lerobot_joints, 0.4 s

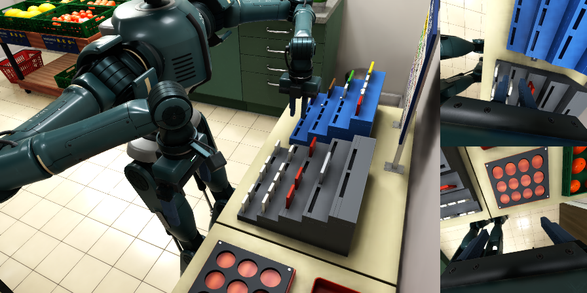R joints 137 89 -124 132 -80 100 -136, 299 -348 283, 0 0 -100, 0 -100 0, 110. L joints 80 47 -89 123 -99 88 -15, 366 158 171, 0 0 -100, 100 0 0, 22. Torso joints 474. Base. Camera 589 -691 756, -41 66 -63, 89 45 -10
{"right_j1.pos": 137.2, "right_j2.pos": 89.1, "right_j3.pos": -123.5, "right_j4.pos": 132.4, "right_j5.pos": -80.2, "right_j6.pos": 99.6, "right_j7.pos": -136.1, "right_grip.pos": 100, "left_j1.pos": 80.2, "left_j2.pos": 47.4, "left_j3.pos": -89.1, "left_j4.pos": 122.7, "left_j5.pos": -99.0, "left_j6.pos": 88.2, "left_j7.pos": -14.7, "left_grip.pos": 20, "t1.pos": 474.2, "forward.pos": 0.0, "left.pos": 0.0, "turn_left.pos": 0.0}

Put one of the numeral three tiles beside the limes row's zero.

{"right_j1.pos": 137.3, "right_j2.pos": 89.1, "right_j3.pos": -123.5, "right_j4.pos": 132.4, "right_j5.pos": -80.1, "right_j6.pos": 99.7, "right_j7.pos": -136.1, "right_grip.pos": 100, "left_j1.pos": 76.4, "left_j2.pos": 31.7, "left_j3.pos": -93.3, "left_j4.pos": 122.1, "left_j5.pos": -105.4, "left_j6.pos": 87.1, "left_j7.pos": 1.0, "left_grip.pos": 20, "t1.pos": 473.5, "forward.pos": 0.0, "left.pos": 0.0, "turn_left.pos": 0.0}
